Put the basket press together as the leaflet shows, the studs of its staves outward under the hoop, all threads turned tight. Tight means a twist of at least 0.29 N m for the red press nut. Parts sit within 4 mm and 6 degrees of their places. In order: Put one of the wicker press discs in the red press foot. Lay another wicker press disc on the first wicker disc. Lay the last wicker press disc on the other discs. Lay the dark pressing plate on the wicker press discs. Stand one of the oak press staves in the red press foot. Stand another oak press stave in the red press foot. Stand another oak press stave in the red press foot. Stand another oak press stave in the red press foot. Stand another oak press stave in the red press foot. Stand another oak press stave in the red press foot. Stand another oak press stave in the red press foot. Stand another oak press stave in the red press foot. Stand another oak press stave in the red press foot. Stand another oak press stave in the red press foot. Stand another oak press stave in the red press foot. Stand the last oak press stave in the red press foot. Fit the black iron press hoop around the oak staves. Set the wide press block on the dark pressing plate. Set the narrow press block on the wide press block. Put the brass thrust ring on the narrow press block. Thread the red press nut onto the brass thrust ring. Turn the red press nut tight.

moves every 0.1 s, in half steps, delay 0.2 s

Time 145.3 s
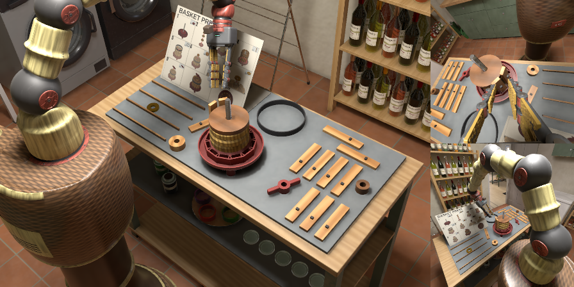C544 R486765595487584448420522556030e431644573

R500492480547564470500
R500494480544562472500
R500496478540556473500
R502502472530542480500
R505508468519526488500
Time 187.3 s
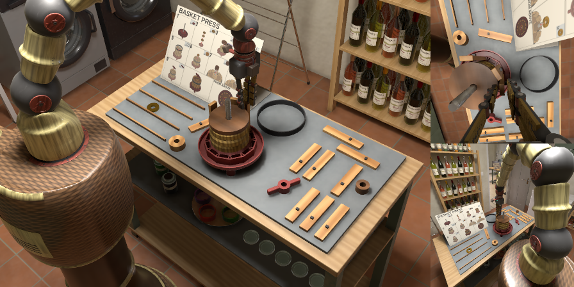C544 R506772579498600500573501568024e439630548

R506440495500492498500
R542436473500476494500
R576466452501458492500
R591502443501440488500
R582530449501428484500
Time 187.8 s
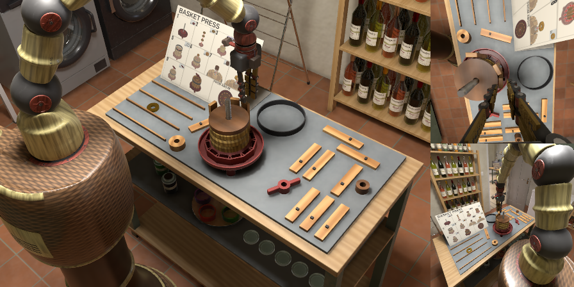C544 R511763576501600501565499576027e438627543

R558548455501422482500
R541550461502420480500
R531552464500422478500
R525556468500426480500
R525558468501430482500
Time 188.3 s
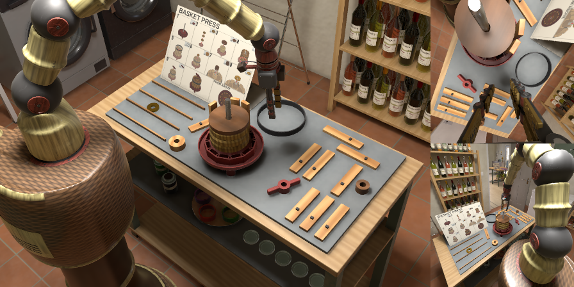C544 R529773565512599507506492600039e446634537

R527560468501434484500
R529562464501438484500
R529566462501442486500
R531568460501446486500
R533572461501450488500
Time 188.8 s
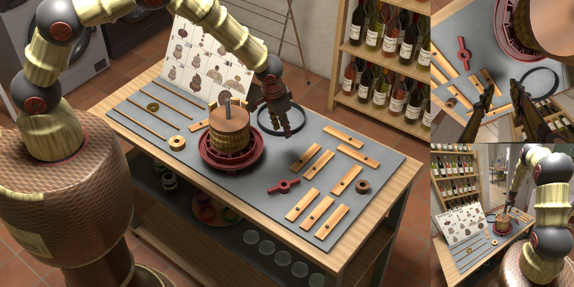C544 R537788556520597517450495586039e454646530

R529568466501466490500
R524556474500482494500
R511536485
R503516492500498498500
hold
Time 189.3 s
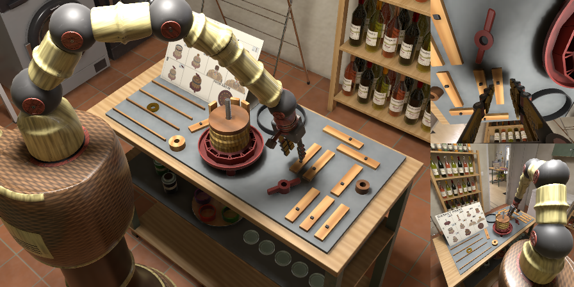C544 R546806548520595524426499567039e462662524

R496498500
R498496500
hold
hold
hold
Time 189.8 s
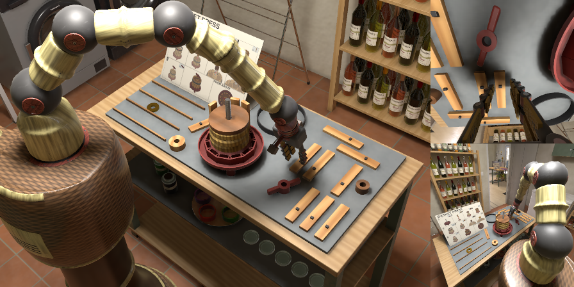C544 R546807548520595524425499567039e462663524

hold
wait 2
R500512496498500500500
R502526494
R500534496
R498526498500500498481
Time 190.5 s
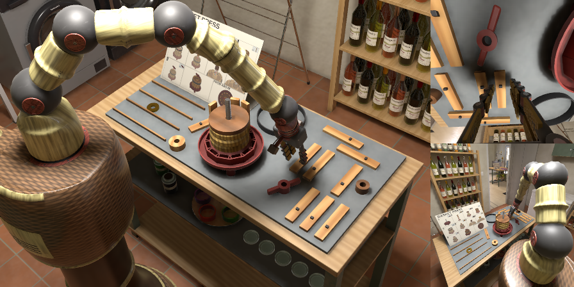C544 R546809547520595523425499567039e463666524

R496512500
R494502500
hold
hold
hold
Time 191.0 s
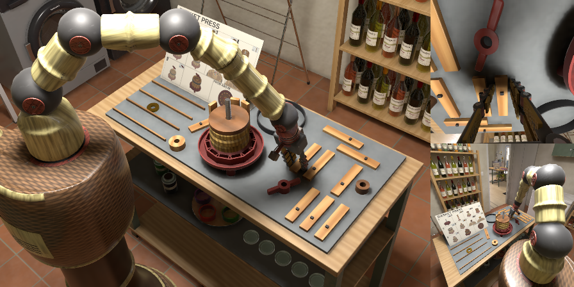C544 R547814547521595523425500566035e464669524

hold
hold
hold
R498468500
R496438504498498500500
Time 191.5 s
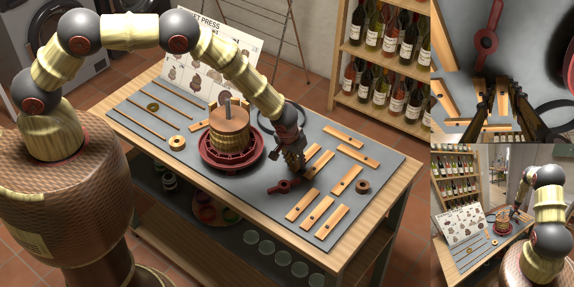C544 R546814547521595523425500566029e464669524

R492404525486490497500
R482396553472480494500
R474394578463472491500
R462404591457466490500
R452410596453462488500
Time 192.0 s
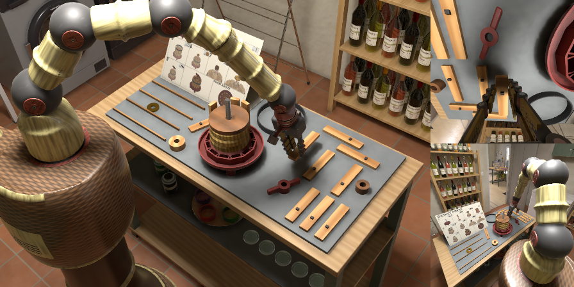C544 R544797554522597514420510559029e456651534

R446414594449460488500
R436420591445458487500
R429422587441454485500
R423428582439452485500
R420434576437452485500
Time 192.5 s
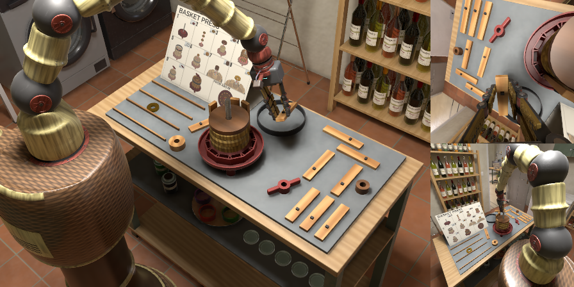C544 R531776577533593481409536519029e439639556

R414444565437452485500
R409448559437452483500
R404454548439452483500
R398460540437452485500
R390470525437452485500
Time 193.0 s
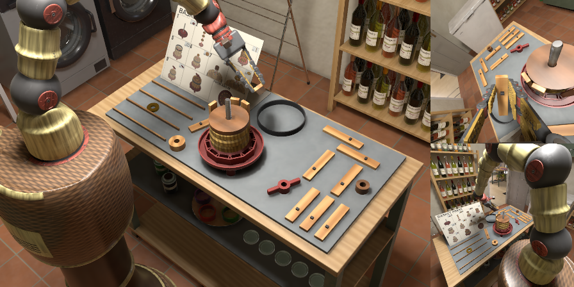C544 R510762594558569456419542459029e419637573

R383478513437452485500
R374492492439454485500
R372502475443458485500
R378516452451464488500
R389526435461470491500
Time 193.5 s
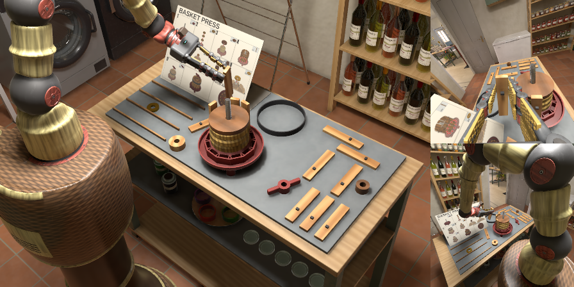C544 R481757598584535458450516415029e400640583

R410538420472478494500
R437542417482488497500
R481538432490496499500
R520530457
R532518479
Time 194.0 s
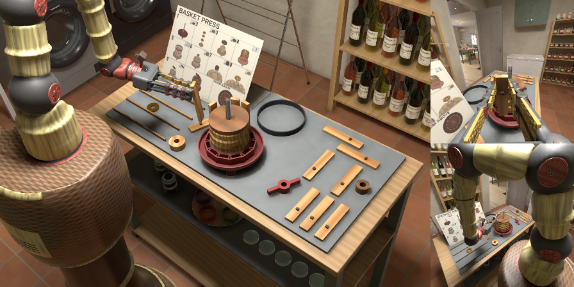C544 R458765581593519469470495405029e391649588

R521508488500500500500
hold
R498496494
hold
hold
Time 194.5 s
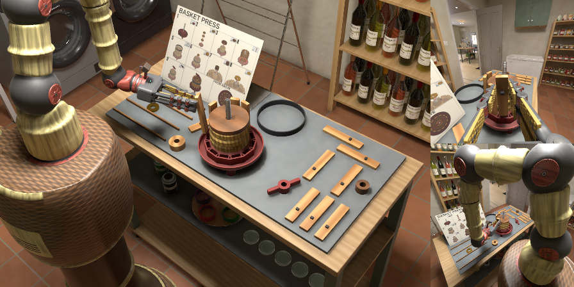C544 R463769577593519469470494405029e395652588

hold
hold
hold
R504498496
hold
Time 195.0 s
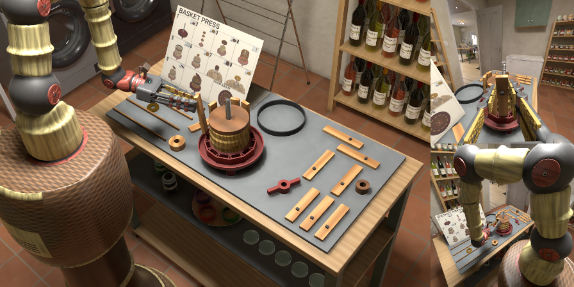C544 R463769577593519469470494405029e395652588

hold
hold
hold
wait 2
R507510491
R513522485498500498500
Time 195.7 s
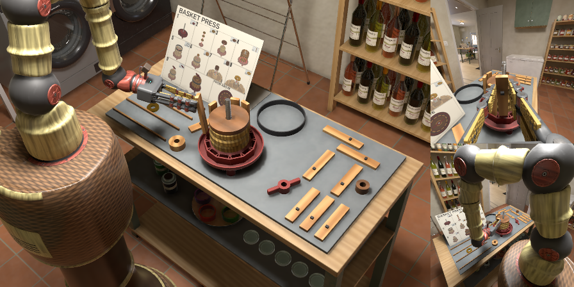C544 R463769577593519469470494405029e395652587

R513524485
R509516491
R504508494
R502506494
R502502496
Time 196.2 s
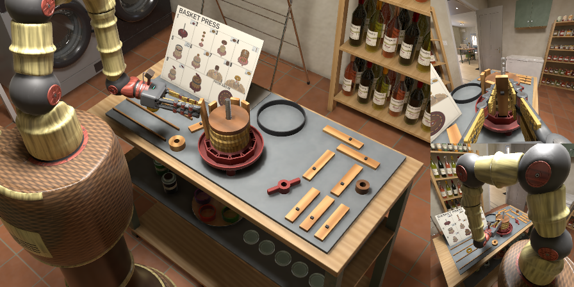C544 R466773575593518469469493405029e398657589

hold
hold
hold
R502498496
R500498498
R498498502
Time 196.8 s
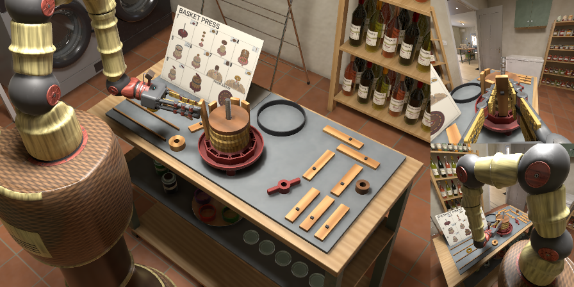C544 R466774575593518469469493405029e399658589

R498498506
R495498508
R498498504
R500500498504500502500
R504502494505500506500
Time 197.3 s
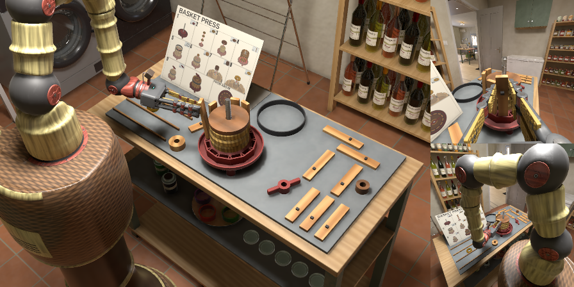C544 R465774577593517469469493405029e398658590

R507504493507500507500
R509504491507500507500
R509504491505500506500
R507504491505500506500
R507504491506500504500
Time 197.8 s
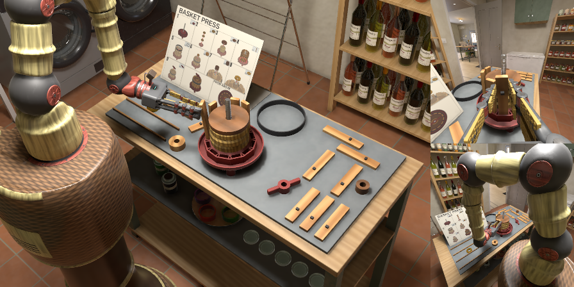C544 R467775575592523470470496405029e399655588

R507506489506500504500
R507506489506500504500
R505508490504500504500
R503508492
R502510494
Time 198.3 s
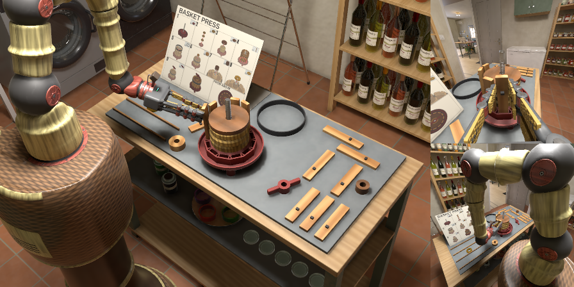C544 R468777574591529471470499405029e401654585

R500510496
R500510496
R500506494500500500500
R502500494
hold
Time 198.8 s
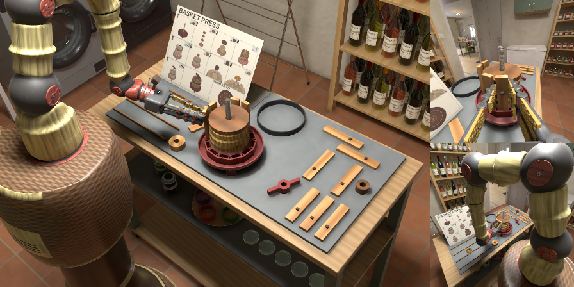C544 R468780573591529471470500405029e402656586

hold
hold
R500498498498500500510
R500498498498500500507
hold
hold
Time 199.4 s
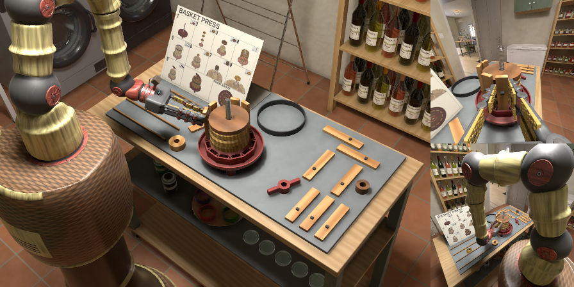C544 R468780573591530471470500405029e402656586

hold
hold
hold
hold
R473490506500500500503
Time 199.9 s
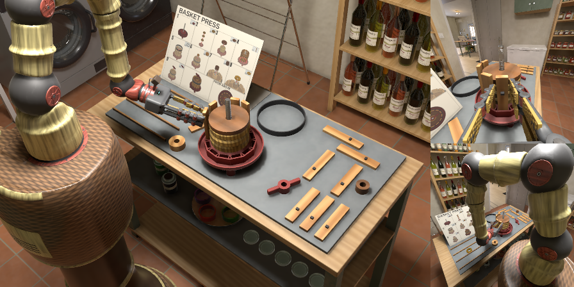C544 R468780573591529471470499405036e402656586

R447482506500504500500
R436468473496516506500
R446458425491532511500
R471458393490550519500
R495466383490566527500
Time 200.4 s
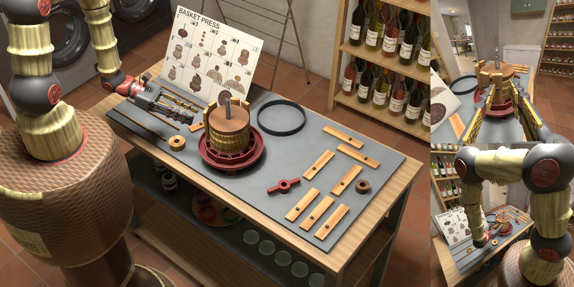C544 R457775568587532461461495408037e395649586

R515478393493572534500
R521486409497572538500
R524492424505570539500
R528496432513570537500
R533500438521568536500
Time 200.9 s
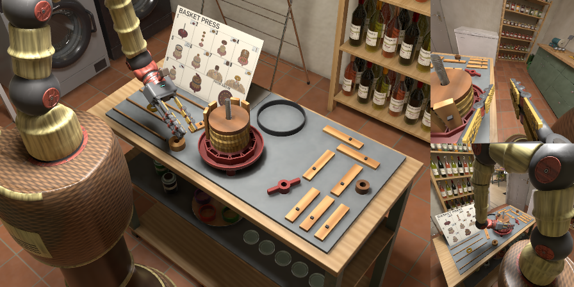C544 R460770544540548422421474444039e414637574

R537506443527566534500
R540508447534564531500
R544512451540562525500
R548514456545560518500
R550516458549558512500
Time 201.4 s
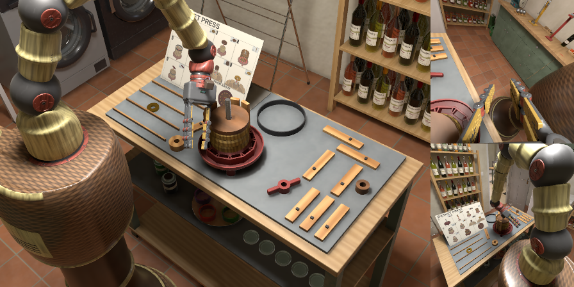C544 R470772531478571433411458485039e437634552

R553518462552556504500
R559520463553554494500
R565524463553554484500
R573528464552554478500
R581534462547554470500
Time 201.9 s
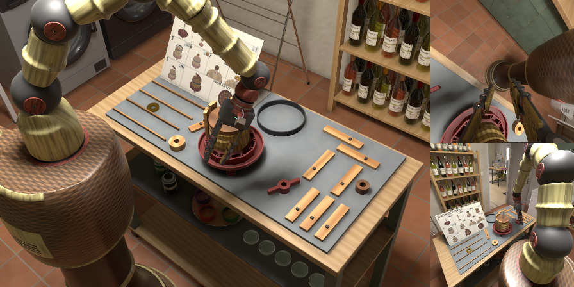C544 R485778521456589488410457509039e449636523

R589538461541554461500
R596542458534554455500
R602546452528554452500
R609552449520550451500
R607556446512546455500
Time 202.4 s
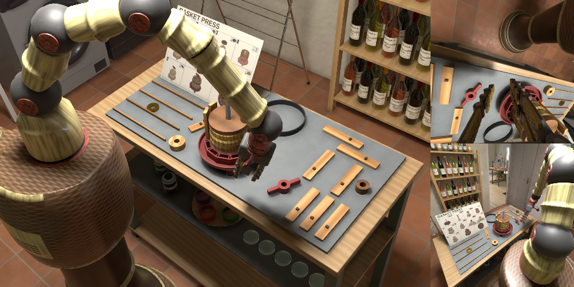C544 R510788510492594534411478540039e451642499

R598556450505540462500
R586554455500532470500
R563550467499520482500
R542542477499510490500
R521528490
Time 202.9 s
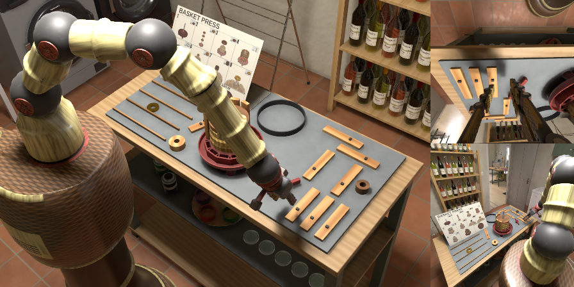C544 R535802498529589536424498565039e454657490

R506514498
R498504502
hold
hold
hold
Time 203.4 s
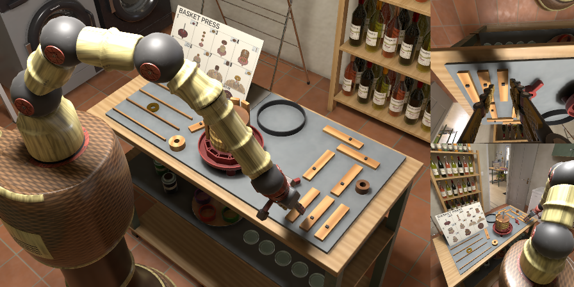C544 R538807496532588535425500567039e456662489

hold
hold
R496496502
R494494503
R492494503
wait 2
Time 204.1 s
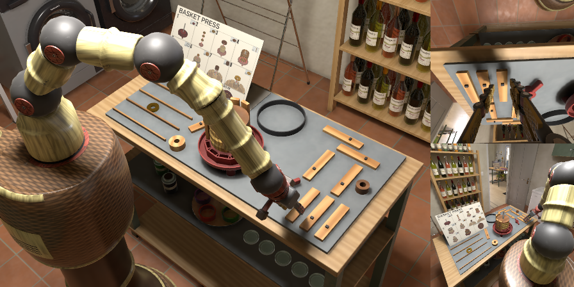C544 R538807496532588535425500567039e456661489

hold
hold
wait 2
R500514500
R502532502500500502500
R500538502
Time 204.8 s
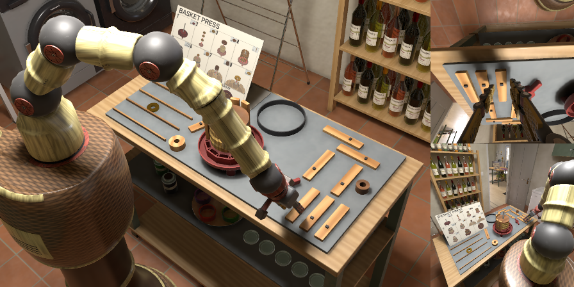C544 R538807496532588535425500567039e456662489

R502526500500500500481
R496512498
R494502500
hold
R496500500
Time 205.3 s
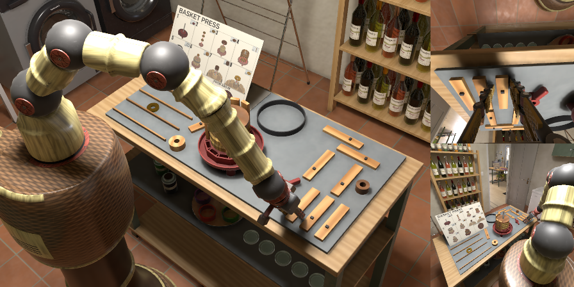C544 R538814497531588535425499567038e458667489

hold
hold
hold
hold
R498470500
